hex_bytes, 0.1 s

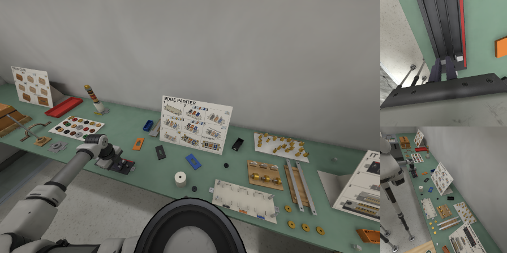R -393 651 329, 0 100 1, 27 -1 96, 12. Base. Head 0 46. Camera 689, 0 72 70, 100 0 0

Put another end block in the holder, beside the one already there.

800800800800800800FFF800800800800800
